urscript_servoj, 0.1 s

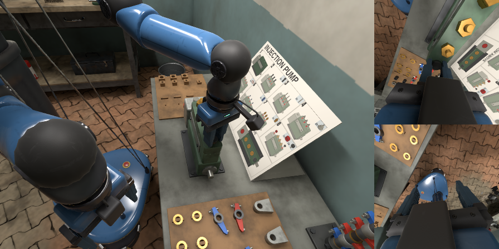R joints 30 -8 121 0 -113 0, 333 -360 182, 0 0 -100, -50 -87 0, 94. L joints -38 41 52 0 -93 164, 537 -145 181, 0 0 -100, 81 59 0, 24. Torso joints 795. Base. Camera 476 -474 590, -2 67 -74, 100 7 3
servoj([0.5205, -0.1450, 2.1172, 0.0013, -1.9732, 0.0036]) # right
rq_move(0) # right
servoj([-0.6672, 0.7074, 0.9081, 0.0019, -1.6195, 2.8665]) # left
rq_move(189) # left
set_torso([0.795])
set_base([0.000, 0.000, 0.0000])

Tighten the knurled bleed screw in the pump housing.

servoj([-0.6664, 0.7046, 0.9124, 0.0018, -1.6211, 2.8307]) # left
rq_move(216) # left
set_base([0.000, 0.000, 0.0002])
